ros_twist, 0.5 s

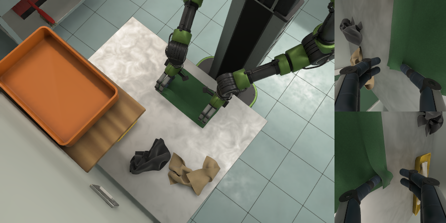R 371 -139 858, 67 1 -74, 74 0 67, 42, tips 0 -30 145, 12 29 147, -12 29 147. L 354 103 859, 67 0 -75, -75 0 -67, 42, tips 0 30 145, 12 -29 146, -12 -29 146. Base. Camera 729 210 2141, -21 -19 -96, -66 75 0

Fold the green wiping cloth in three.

right_twist: {linear: {x: 0.004, y: 0.000, z: 0.006}, angular: {x: 0.00, y: 0.00, z: 0.00}}
right_gripper: {position: 0.043}
right_thumb: {thumb_x: 0.000, thumb_y: 0.000, thumb_z: 0.000}
right_index: {index_x: 0.000, index_y: 0.000, index_z: 0.000}
right_middle: {middle_x: 0.000, middle_y: 0.000, middle_z: 0.000}
left_twist: {linear: {x: 0.005, y: 0.002, z: 0.007}, angular: {x: 0.00, y: 0.00, z: 0.00}}
left_gripper: {position: 0.043}
left_thumb: {thumb_x: 0.000, thumb_y: 0.000, thumb_z: 0.000}
left_index: {index_x: 0.000, index_y: 0.000, index_z: 0.000}
left_middle: {middle_x: 0.000, middle_y: 0.000, middle_z: 0.000}
cmd_vel: {linear: {x: 0.000, y: 0.000}, angular: {z: 0.000}}
